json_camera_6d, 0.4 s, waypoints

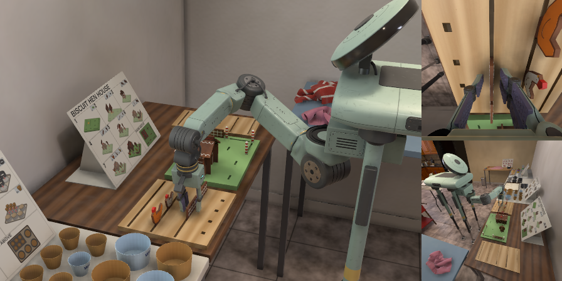R -59 195 1577, 5 81 59, -94 -16 30, 34. Base. Camera 926, 1 -89 -45
{"arm": {"position": [-0.059, 0.195, 1.577], "rotation": [-0.331, 0.571, -0.752, -0.942, -0.157, 0.296], "gripper": 0.034}, "base": [0.000, 0.000, 0.000]}

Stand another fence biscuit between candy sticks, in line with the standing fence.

{"arm": {"position": [-0.059, 0.194, 1.576], "rotation": [-0.333, 0.570, -0.751, -0.942, -0.158, 0.297], "gripper": 0.042}, "base": [0.000, 0.000, 0.000]}
